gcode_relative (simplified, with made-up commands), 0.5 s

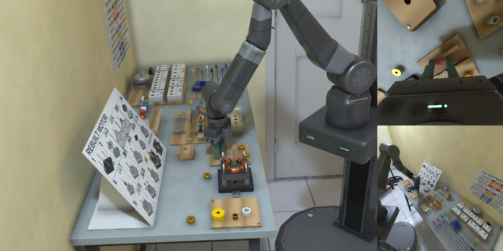R 439 -268 20, 0 0 -100, -97 -23 0, 30. Base. Camera 1355 616 826, -58 -66 -47, -71 70 -9

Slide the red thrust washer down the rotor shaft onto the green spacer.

G91 G1 X-0.3 Y-0.3 Z-0.2 A0.0 B0.2 C0.0 S16.4
